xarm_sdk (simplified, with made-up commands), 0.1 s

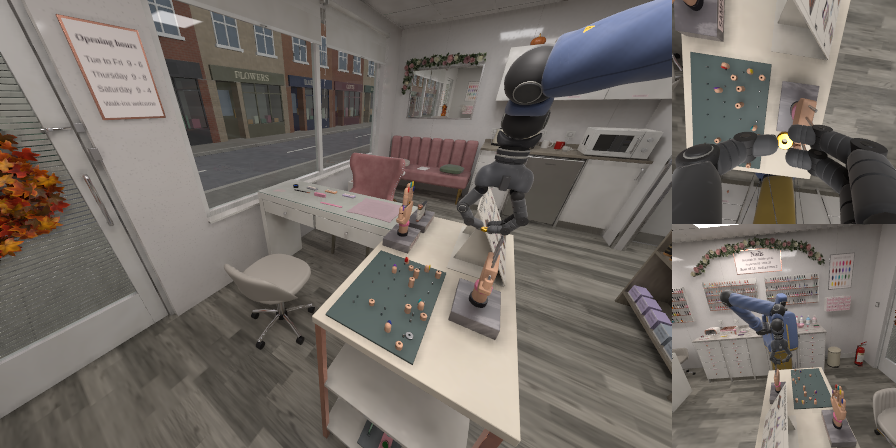R 763 -168 1120, 0 0 -100, -17 -99 0, 9, tips 0 -18 159, 15 14 160, -15 13 159. Camera 142 26 1412, 83 30 -47, 34 -94 0
arm.set_servo_cartesian([763.4, -167.8, 1120.1, -179.7, -0.2, -9.7])
arm.set_gripper_position(48)
arm.move_thumb(0.0, -17.9, 158.7)
arm.move_index(15.2, 13.8, 159.9)
arm.move_middle(-15.2, 12.8, 159.3)

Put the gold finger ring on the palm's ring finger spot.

arm.set_servo_cartesian([764.3, -189.2, 1123.7, -179.7, -0.2, -0.2])
arm.set_gripper_position(32)
arm.move_thumb(0.0, -16.1, 157.9)
arm.move_index(15.2, 12.8, 159.4)
arm.move_middle(-15.2, 12.0, 158.7)
